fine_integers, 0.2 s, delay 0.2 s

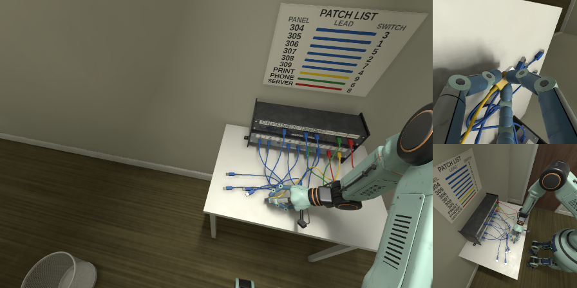R 376 70 37, 7 74 -67, 43 59 69, 9, tips 0 -13 146, 9 5 146, -12 9 146. Base. Camera 47 226 758, 61 13 -79, 21 -98 0
37647,6995,3734,-6477,-26971,-12116,917,0,-1306,14587,885,499,14606,-1153,885,14584,0,0,0

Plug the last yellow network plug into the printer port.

36756,7316,3635,-6458,-26955,-12105,0,0,-315,14096,-401,-256,13786,99,-32,13816,16,-7,-1
